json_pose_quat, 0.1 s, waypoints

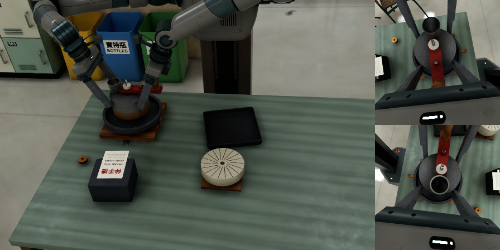R 515 -323 121, 0 42 -91, 100 0 0, 97. L 514 -205 122, 0 -41 -91, -100 -1 0, 97. Base. Camera 1606 220 961, -74 -19 -65, -18 98 -9
{"right": {"position": [0.515, -0.323, 0.121], "rotation": [0.153, -0.690, -0.691, -0.152], "gripper": 0.097}, "left": {"position": [0.514, -0.205, 0.122], "rotation": [0.150, 0.695, -0.687, 0.150], "gripper": 0.097}, "base": [0.000, 0.000, 0.000]}

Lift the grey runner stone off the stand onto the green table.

{"right": {"position": [0.512, -0.309, 0.125], "rotation": [0.167, -0.684, -0.691, -0.164], "gripper": 0.094}, "left": {"position": [0.512, -0.221, 0.132], "rotation": [0.164, 0.687, -0.688, 0.166], "gripper": 0.094}}
